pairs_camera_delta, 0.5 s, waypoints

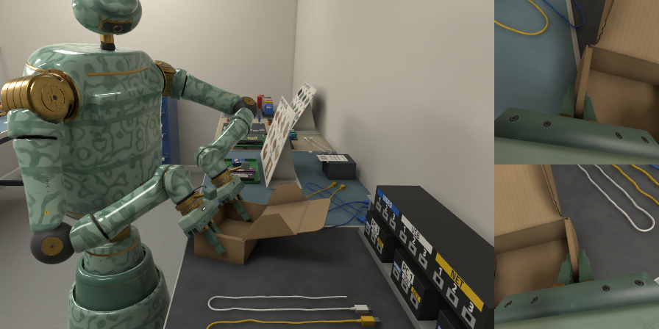R -65 208 894, 58 81 9, -32 32 -89, 9. L 0 157 1087, 55 83 9, -32 31 -90, 9. Base. Camera 1340, 2 -94 -34

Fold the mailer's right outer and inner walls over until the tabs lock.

R: position x=+0 y=+28 z=+6 rotation rx=+0.0 ry=+0.2 rz=+0.4 grip=-2 | L: position x=+2 y=+11 z=+6 rotation rx=-0.7 ry=+0.4 rz=-1.0 grip=-9 | base forward=+0 left=+0 turn_left=+0.0
